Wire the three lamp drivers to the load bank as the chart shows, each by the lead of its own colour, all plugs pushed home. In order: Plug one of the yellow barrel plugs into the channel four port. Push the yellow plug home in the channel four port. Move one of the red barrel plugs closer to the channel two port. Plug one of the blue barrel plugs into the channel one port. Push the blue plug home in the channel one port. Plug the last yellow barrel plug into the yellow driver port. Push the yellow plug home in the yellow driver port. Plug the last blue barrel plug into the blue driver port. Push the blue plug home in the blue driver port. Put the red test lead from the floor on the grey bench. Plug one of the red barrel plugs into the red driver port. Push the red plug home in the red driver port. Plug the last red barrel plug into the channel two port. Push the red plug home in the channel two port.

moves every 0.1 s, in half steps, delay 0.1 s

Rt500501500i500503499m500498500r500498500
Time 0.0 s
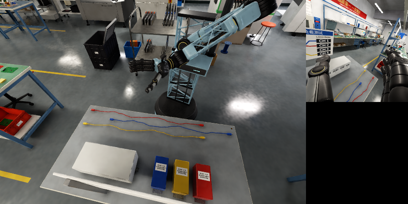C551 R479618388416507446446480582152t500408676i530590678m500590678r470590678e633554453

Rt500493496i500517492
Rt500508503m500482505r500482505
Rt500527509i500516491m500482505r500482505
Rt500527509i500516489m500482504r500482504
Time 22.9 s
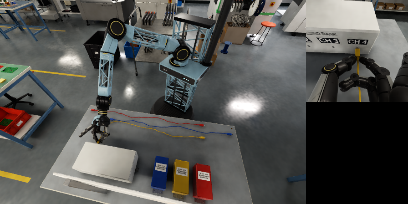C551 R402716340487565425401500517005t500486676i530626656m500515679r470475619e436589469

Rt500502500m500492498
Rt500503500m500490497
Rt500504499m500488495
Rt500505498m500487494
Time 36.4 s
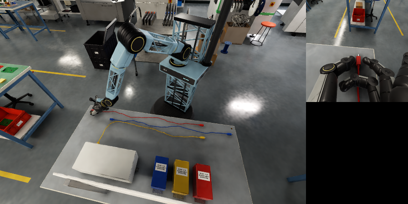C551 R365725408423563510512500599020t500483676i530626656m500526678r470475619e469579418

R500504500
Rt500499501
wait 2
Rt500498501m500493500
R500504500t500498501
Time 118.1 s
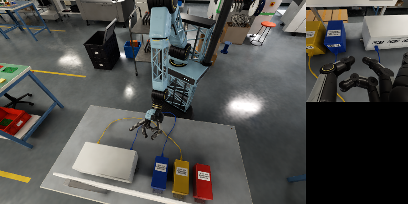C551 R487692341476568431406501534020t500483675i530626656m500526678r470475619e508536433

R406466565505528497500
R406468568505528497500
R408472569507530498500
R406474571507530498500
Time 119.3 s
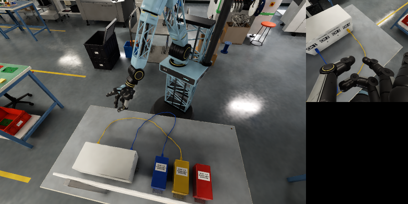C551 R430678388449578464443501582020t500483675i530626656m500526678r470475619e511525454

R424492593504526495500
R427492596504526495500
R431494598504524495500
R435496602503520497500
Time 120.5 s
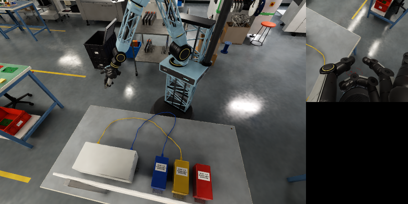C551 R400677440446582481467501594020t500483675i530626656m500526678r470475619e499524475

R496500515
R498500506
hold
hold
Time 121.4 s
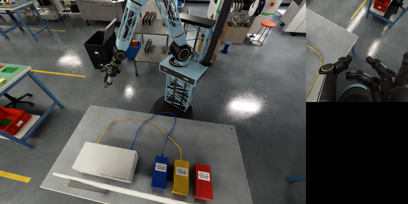C551 R399677442446582481467501594096t500444684i530626656m500564684r470540683e498524477

Rt500451492m500536494r500603489
Rt500474493r500549480
Rt500487495r500517489
Rt500495498r500513490
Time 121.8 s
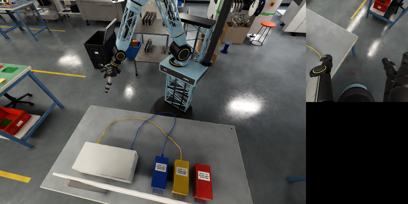C551 R399677442446582481467501594152t500410677i530625657m500589678r470615665e498524477

B499500500
Rt500499499 B493500500
R502500501 B482500500
B468500496
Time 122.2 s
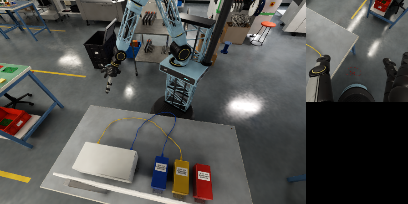C551 R402677441447582480466501594152t500408676i530625657m500590678r470624657e500524478

B455501490
B445501489
B437502491
B433502492
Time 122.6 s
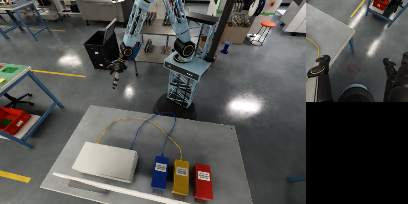C551 R416677462446582480466501594152t500408676i530625657m500590678r470624657e513524495

B431502493
B433502495
B438502496
B447502498
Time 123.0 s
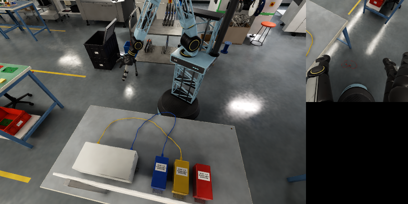C551 R430677482446582481467501594152t500408676i530625657m500590678r470624657e528524517

B458502500
B470502501
B484502502
hold
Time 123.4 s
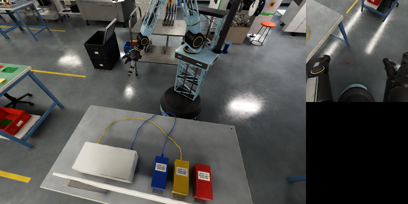C551 R437677493446582481467501595152t500408676i530625657m500590678r470624657e536524528

hold
hold
hold
hold
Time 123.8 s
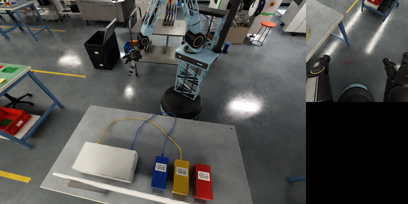C551 R438677493446582481467501594152t500408676i530625657m500590678r470624657e536524527

hold
hold
B500500500
R500506500e500506500
R500520500e500520500
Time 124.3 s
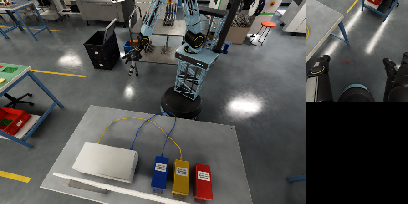C551 R438677492446582481467501594152t500408676i530625657m500590678r470624657e536524527

R500538500e498536499
R500552500e494548498
R500556500e493550497
R500552500e494548498
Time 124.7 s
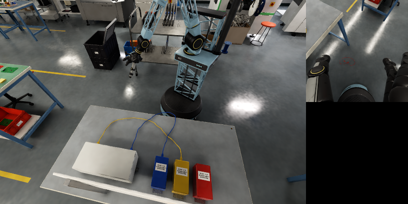C551 R438686492446582481467501594152t500408676i530625657m500590678r470624657e535533527

R500546500e500544500
R500540500e503544503
R500532500e512540504
Re512524504
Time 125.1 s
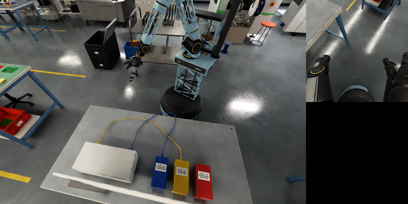C551 R437694492446582481467501594152t500408676i530625657m500590678r470624657e535542527

hold
hold
hold
hold
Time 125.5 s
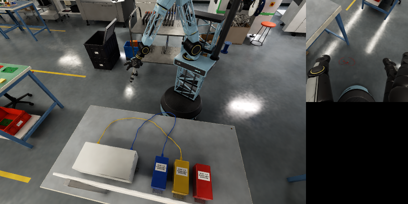C551 R437695492446582481467501594152t500408676i530625657m500590678r470624657e536543527

hold
R501512496t500504500m500497500
R500528490501500496500t500507500m500493500
R500550482501500493500t500510500m500491500
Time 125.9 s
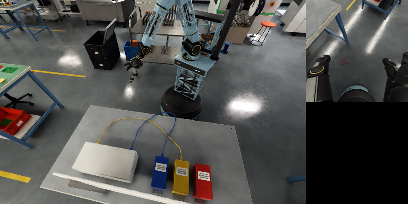C551 R438698492447582481467501594151t500412676i530625657m500586679r470624657e534544526

R499568476502500488500t500510500m500490500
R501586470500504484500t500510500m500490500
R502598463498510480500t500508500m500490500
R504606460496514476500t500506499m500490499
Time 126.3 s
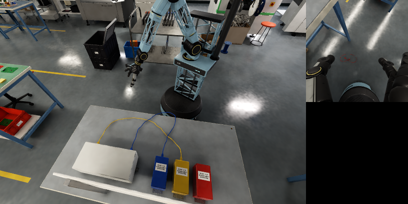C551 R438714486455587482470504595127t500423676i530625657m500573679r470624657e522552519

R506608458496518473500t500506499m500489499
R506606461499522473500t500506500m500489500
R509604461500524472500t500507500m500489500
R510604459501526473500t500508500m500489500
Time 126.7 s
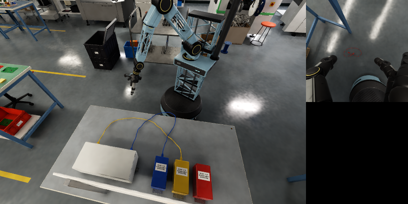C551 R440738477472595487488510599104t500431676i530625657m500558678r470624657e507566508

R510604462500528474500t500509500m500489500
R510606459502528476500t500509500m500489499
R510604462503530477500t500509500m500489493e456590433
R512606460505530478500t500509500m500489488
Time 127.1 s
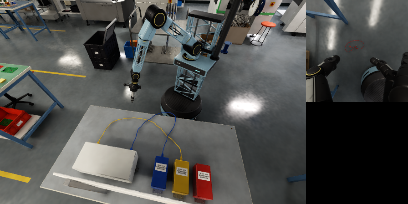C551 R442759469487599493511508599079t500441676i530625657m500543674r470624657e498584494

R512606463505532481500t500509500m500489485
R513608462505532484500t500509500m500490489
R513606462504532485500t500509496m500490494
R512606463503532490500t500511491m500497498
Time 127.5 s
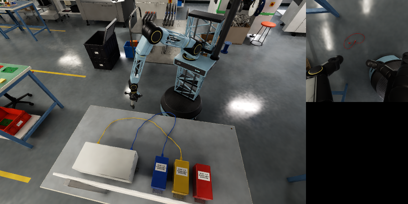C551 R445781462498600499533502594055t500452674i530625657m500530660r470624657e493604480

R511606465502532494500t500511486m500497499
R512608466503532497500t500511485m500497500
R512608466500530500500t500510490e493600461
R511610468499528502500t500508495e495600468
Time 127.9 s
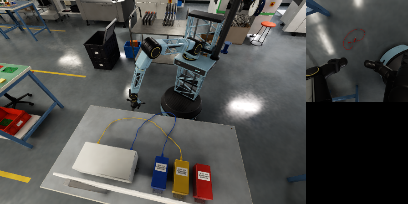C551 R448803455501600500553499585038t500466658i530625657m500527660r470624657e492625469

R510606469499526502500t500505500e497600472
R507592475500520503500t500498503i500497502m500493497r500498502e500586477
R505572481500514503500t500494502i500499500m500499500r500500499e502572481
R502550488499510502500t500498499i500501499
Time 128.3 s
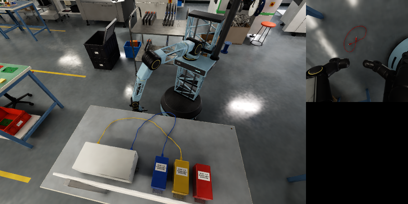C551 R449820450500600501564499577035t500465659i530623658m500524659r470623659e492643464

R500534490t500504498m500503501
R499518494t500502499
R500510497499502502500t500502499
R501504498t500502500m500499500
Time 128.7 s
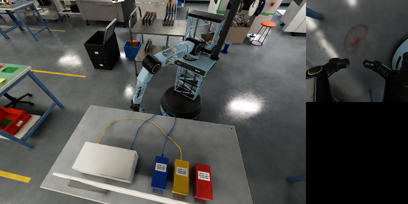C551 R449824449500600500566500576035t500468658i530625656m500526660r470619662e492648463

Rt500503500m500501500r500505496
Rt500503500m500501500
Rm500501500
Rr500504496
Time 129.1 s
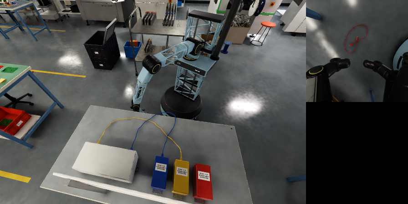C551 R449824449500600500566500575033t500471658i530625656m500527660r470623659e492648463

R500502500
R500508500e500508500
R500516500r500504496e500516500
R502524501e500526500
R500532500e500534500
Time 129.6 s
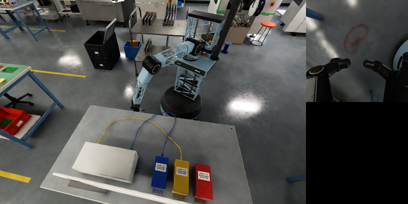C551 R449826449500600500566500575033t500471658i530625656m500527660r470622660e492651463

R500542500e500542500
R500548500e500548500
R500556503r500504496e500556500
R500558500e500558500
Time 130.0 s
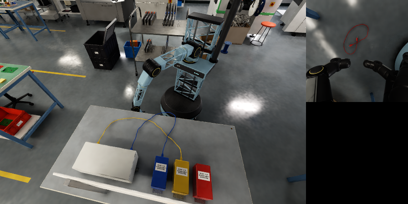C551 R449835449500600500566500575033t500471658i530625656m500527660r470622659e492661463

R498554499e500554500
R498546499e500548500
R500548500e500548500
R500548500e499548502
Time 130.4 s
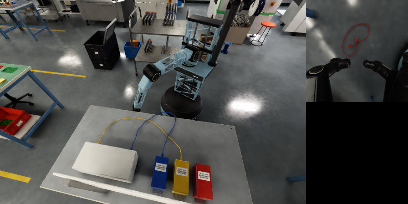C551 R449846449500600500566500575033t500471658i530625656m500527660r470622659e492671463

R502550501e499550502
R500548500e500548500
R500544500e500546500
R500546500e500546500
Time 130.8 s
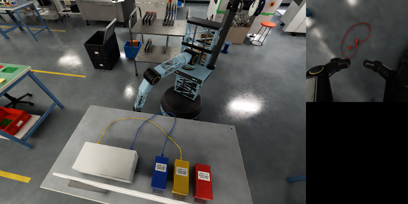C551 R449856449500600500566500575033t500471658i530625656m500527660r470622659e492681463

R500544500e500544500
R500544500e500544500
R500540500e500542500
R500544500e500546500
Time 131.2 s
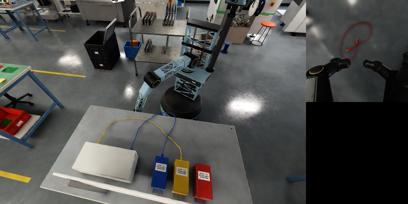C551 R449866449500600500566500575033t500471658i530625656m500527660r470622659e492690463

R500546500e500548500
R500548500e500550500
R500550500e500552500
R500550500e500550500
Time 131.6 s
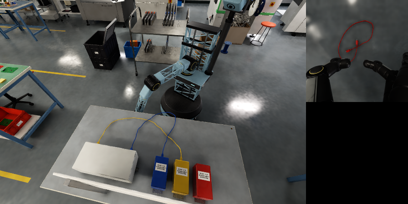C551 R449874449500600500566500575033t500471658i530625656m500527660r470622659e492699463

R500550500e500550500
R500548500e499548502
R500548500e499548502
R500548500e500548500
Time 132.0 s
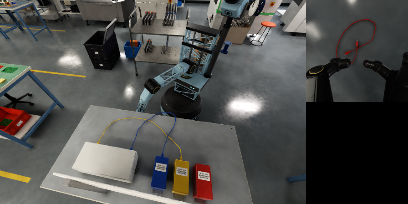C551 R449885449500600500566500575033t500471658i530625656m500527660r470622659e492709463

R500546500e500546500
R500542500e500542500
R500538500e500540500
R500536500e500538500
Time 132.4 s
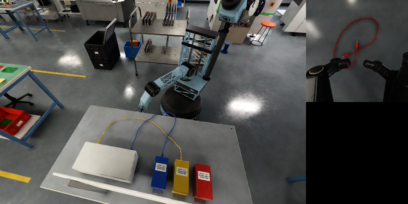C551 R449894449500600500566500575033t500471658i530625656m500527660r470622659e492718463

R500532500e500534500
R500524500e500526500
R500514500
hold
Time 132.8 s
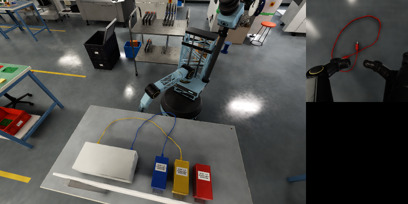C551 R449899449500600500566500575033t500471658i530625656m500527660r470622659e492723463

hold
R500516503t500502500m500498500r500503497
R499532502500498500500t500503499i500498502m500496498r500502498
R497556503t500501500i500500501m500499500r500503497
